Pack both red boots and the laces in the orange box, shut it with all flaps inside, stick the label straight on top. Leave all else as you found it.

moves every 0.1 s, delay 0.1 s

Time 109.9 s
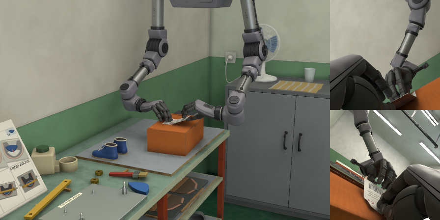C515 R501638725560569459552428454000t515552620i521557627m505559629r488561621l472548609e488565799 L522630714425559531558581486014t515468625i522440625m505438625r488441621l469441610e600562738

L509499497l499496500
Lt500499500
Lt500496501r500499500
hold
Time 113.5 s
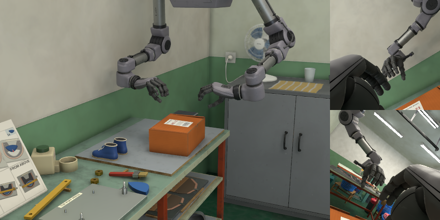C515 R494612732560571462554430454036t515521625i523572626m505572625r487573621l466573609e491562819 L542612708436571530569570480036t515479624i523427625m505427625r487427622l466427609e629550739

hold
hold
hold
hold
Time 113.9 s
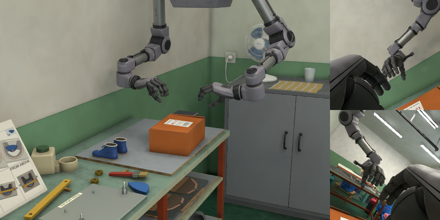C515 R494612732560570462554429454036t515521625i523572626m505572625r487573621l466573609e491562819 L542612708436571530568570480036t515479624i523427625m505427625r487427622l466427609e629550739

hold
hold
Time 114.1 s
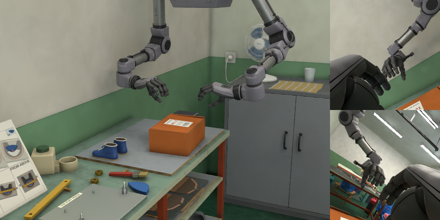C515 R494612732560570462554429454036t515521625i523572626m505572625r487573621l466573609e491562819 L542612708436571530568570480036t515479624i523427625m505427625r487427622l466427609e629550739

hold
hold
hold
hold
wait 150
done
